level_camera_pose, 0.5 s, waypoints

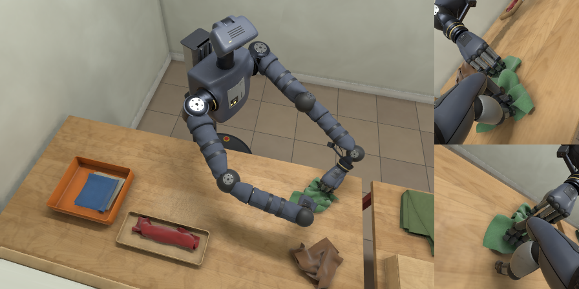R 352 1203 414, 0 100 1, 52 -1 85, 42, tips 15 18 124, 21 75 126, 4 75 125, -13 75 122, -28 77 109. L 476 1201 519, -9 99 -9, 74 13 66, 0, tips 15 -35 126, 23 -50 125, 3 -49 127, -13 -47 122, -28 -49 109. Base. Camera 1219, -1 85 53, 100 1 0
R588801354500600501552499585042t500500500i500500500m500500500r500500500l500500500 L619800380491599491574513566000t500500500i500500500m500500500r500500500l500500500 B500500500

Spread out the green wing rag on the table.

R588801354500600501552500585032t501505500i500496499m500495500r500494500l500494500 Lt501481494i497511496m501507497
